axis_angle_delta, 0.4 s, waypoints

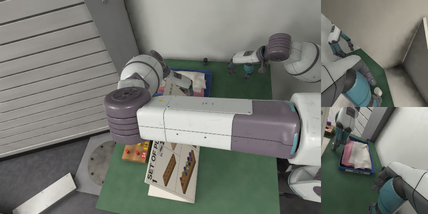R 442 -101 88, 0 -1 -100, 100 9 0, 36, tips 21 29 154, 30 86 154, 6 86 154. L 568 166 58, -10 8 -99, 68 74 -1, 16, tips 21 -32 153, 23 -84 155, 8 -54 93. Base. Camera 122 564 945, 47 -27 -84, -68 -72 -14

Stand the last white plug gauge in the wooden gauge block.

right position: 0.0 0.0 0.0; thumb: 0.0 0.0 -0.1; index: 0.0 0.0 0.0; middle: 0.0 0.0 0.0
left position: -0.1 0.1 -1.5; rotation: 0.19 -0.98 0.05 0.1; gripper: 1.7; thumb: 0.0 0.0 0.0; index: 0.0 0.0 0.0; middle: 0.0 0.0 0.0
base: 0.0 0.0 0.0
